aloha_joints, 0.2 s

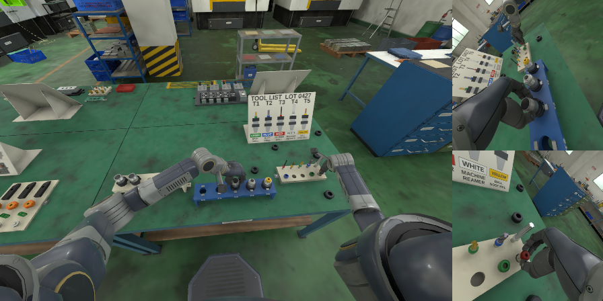R joints 75 44 -72 65 17 -54 44, 494 -557 58, 0 0 -100, 65 -76 0, 16, tips 16 32 123, 23 64 125, 6 62 125, -10 40 63, -21 39 56. L joints 21 47 -80 87 56 -58 -16, 431 -77 132, 1 -1 -100, -28 96 -1, 23, tips 14 -29 124, 24 -67 125, 6 -66 125, -10 -43 56, -22 -42 51. Torso joints 734. Base. Camera 111 -9 741, 64 -6 -77, -9 -100 0
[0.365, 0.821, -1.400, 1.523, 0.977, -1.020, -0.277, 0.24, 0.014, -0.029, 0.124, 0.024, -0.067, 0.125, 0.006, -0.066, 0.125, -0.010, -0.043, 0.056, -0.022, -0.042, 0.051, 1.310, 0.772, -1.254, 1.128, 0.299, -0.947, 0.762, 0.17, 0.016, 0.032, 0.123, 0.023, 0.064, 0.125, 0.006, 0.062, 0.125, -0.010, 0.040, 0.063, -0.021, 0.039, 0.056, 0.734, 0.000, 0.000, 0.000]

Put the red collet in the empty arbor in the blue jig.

[0.356, 0.837, -1.401, 1.491, 1.055, -1.032, -0.383, 0.08, 0.019, -0.054, 0.115, 0.022, -0.052, 0.120, 0.006, -0.057, 0.122, -0.010, -0.043, 0.056, -0.021, -0.041, 0.051, 1.357, 0.807, -1.246, 1.233, 0.378, -1.019, 0.657, 0.01, 0.018, 0.053, 0.116, 0.021, 0.052, 0.121, 0.006, 0.051, 0.120, -0.010, 0.040, 0.060, -0.020, 0.040, 0.055, 0.734, 0.000, 0.000, 0.000]
